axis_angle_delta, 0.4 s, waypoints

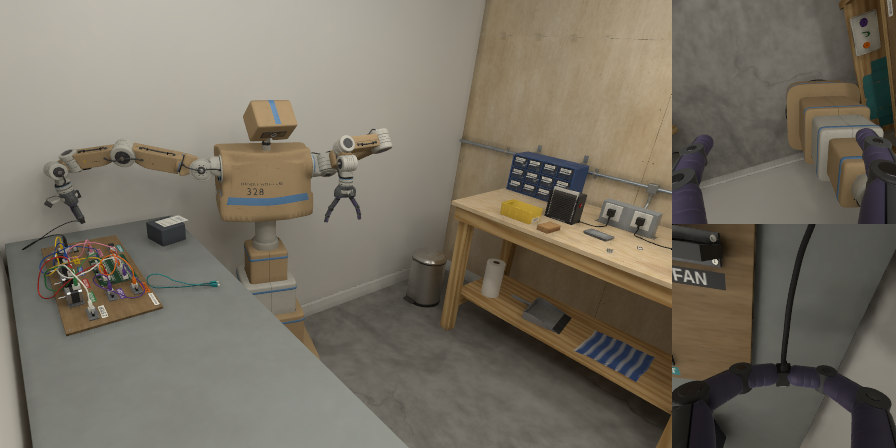R -26 -760 73, -9 23 -97, -92 -39 -1, 6, tips 0 -12 129, 0 10 129. L 313 262 145, 0 0 -100, 0 -100 0, 126, tips 0 75 146, 0 -74 147. Base. Camera 1875 -393 814, -86 34 -38, 35 94 6

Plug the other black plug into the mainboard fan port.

right position: 4.2 -2.0 6.3; rotation: -0.94 -0.35 0.05 13.8; gripper: 0.0; thumb: 0.0 1.4 -1.0; index: 0.0 -2.1 -1.5
left position: 0.0 0.0 0.0; rotation: -0.74 0.67 0.04 0.1
base: 0.0 0.0 0.0
